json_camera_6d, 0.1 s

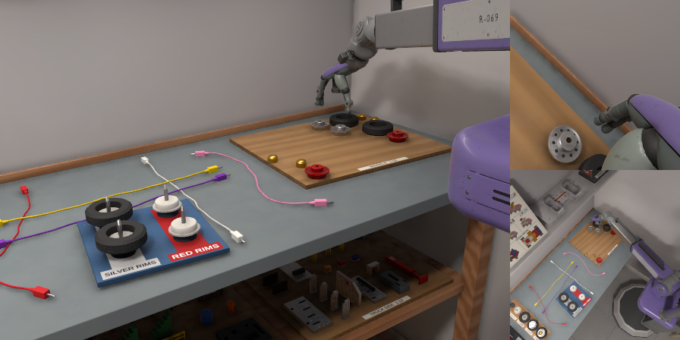R 215 -179 1416, 3 93 37, -61 -28 74, 93, tips 15 -7 122, 24 101 120, 7 102 123, -8 31 78, -19 32 70. Base. Camera 447, -3 -93 -37
{"arm": {"position": [0.215, -0.179, 1.416], "rotation": [-0.792, 0.243, -0.560, -0.610, -0.276, 0.743], "gripper": 0.093, "thumb": [0.015, -0.007, 0.122], "index": [0.024, 0.101, 0.120], "middle": [0.007, 0.102, 0.123], "ring": [-0.008, 0.031, 0.078], "little": [-0.019, 0.032, 0.070]}, "base": [0.000, 0.000, 0.000]}

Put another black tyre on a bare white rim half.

{"arm": {"position": [0.245, -0.182, 1.450], "rotation": [-0.808, 0.242, -0.537, -0.588, -0.280, 0.759], "gripper": 0.093, "thumb": [0.015, -0.007, 0.122], "index": [0.023, 0.101, 0.120], "middle": [0.006, 0.102, 0.123], "ring": [-0.008, 0.031, 0.077], "little": [-0.018, 0.032, 0.070]}, "base": [0.000, 0.000, 0.000]}
